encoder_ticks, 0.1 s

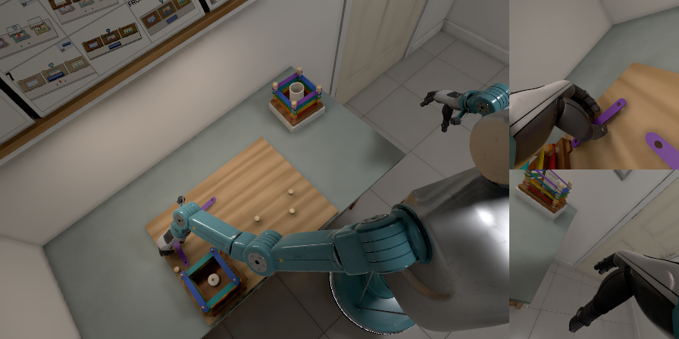R joints 13 17 -8 136 11 -103 18, 414 -228 168, 0 0 -100, 100 0 0, 96, tips 15 -12 123, 21 106 124, 4 106 125. L joints 26 48 13 43 -1 -68 74, 335 770 34, -1 3 -100, 25 -97 -4, 29, tips 15 -26 124, 21 -69 125, 4 -69 125. Torso joints 340. Base. Camera -4 452 1070, 45 -4 -89, -31 -94 -12
2194,2239,1956,3596,2168,871,2253,96,15,-12,123,21,106,124,4,106,125,2346,2590,2199,2537,2039,1272,2885,29,15,-26,124,21,-69,125,4,-69,125,340,0,0,2048

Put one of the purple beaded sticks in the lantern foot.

2195,2239,1956,3596,2168,871,2253,96,15,-12,123,21,106,124,4,106,125,2337,2585,2201,2532,2038,1284,2892,25,15,-28,124,21,-68,125,4,-68,125,340,0,0,2048
